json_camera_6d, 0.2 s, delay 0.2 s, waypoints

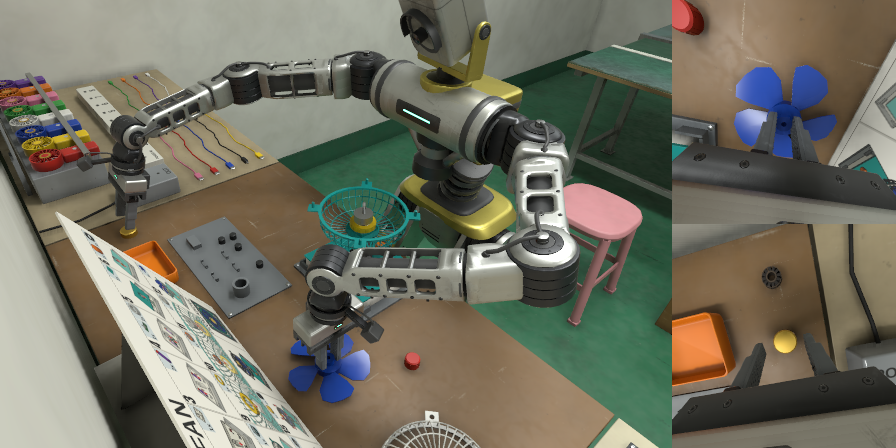R -490 -15 1092, -25 86 45, -62 -49 61, 54. L -13 233 823, -2 79 62, -78 37 -50, 21. Base. Camera 718, 2 -79 -62
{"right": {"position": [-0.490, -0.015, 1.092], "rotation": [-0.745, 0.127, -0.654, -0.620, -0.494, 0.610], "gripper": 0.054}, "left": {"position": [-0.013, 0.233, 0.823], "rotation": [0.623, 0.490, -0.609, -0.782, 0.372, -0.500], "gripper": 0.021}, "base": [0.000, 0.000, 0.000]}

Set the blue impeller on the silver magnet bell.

{"right": {"position": [-0.489, -0.014, 1.092], "rotation": [-0.739, 0.133, -0.660, -0.628, -0.490, 0.605], "gripper": 0.054}, "left": {"position": [-0.012, 0.198, 0.798], "rotation": [0.626, 0.492, -0.606, -0.780, 0.370, -0.505], "gripper": 0.000}, "base": [0.000, 0.000, 0.000]}
